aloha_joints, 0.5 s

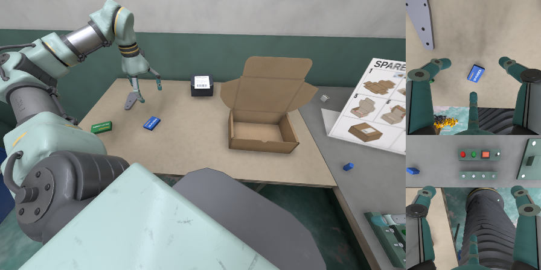R joints 110 66 -91 128 -115 122 21, 361 -308 149, 0 0 -100, -100 0 0, 142, tips 0 -82 146, 71 41 147, -71 41 147. L joints 118 84 -104 100 -131 128 -56, 373 532 128, 0 -1 -100, 90 -44 0, 97, tips 0 61 147, 47 -27 147, -47 -27 147. Torso joints 253. Base. Head 34 52. Camera 86 43 482, 51 34 -79, 56 -83 0
[2.055, 1.472, -1.818, 1.743, -2.281, 2.242, -0.985, 0.68, 0.000, 0.061, 0.147, 0.047, -0.027, 0.147, -0.047, -0.027, 0.147, 1.919, 1.155, -1.594, 2.227, -2.013, 2.122, 0.359, 1.00, 0.000, -0.082, 0.146, 0.071, 0.041, 0.147, -0.071, 0.041, 0.147, 0.253, 0.000, 0.000, 0.000, 0.594, 0.906]

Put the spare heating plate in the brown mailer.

[2.027, 1.423, -1.868, 1.203, -2.315, 2.157, -1.720, 0.72, 0.000, 0.059, 0.146, 0.051, -0.030, 0.147, -0.052, -0.029, 0.147, 1.919, 1.155, -1.594, 2.227, -2.013, 2.123, 0.359, 1.00, 0.000, -0.082, 0.147, 0.070, 0.041, 0.147, -0.071, 0.041, 0.147, 0.253, 0.000, 0.000, 0.000, 0.594, 0.906]
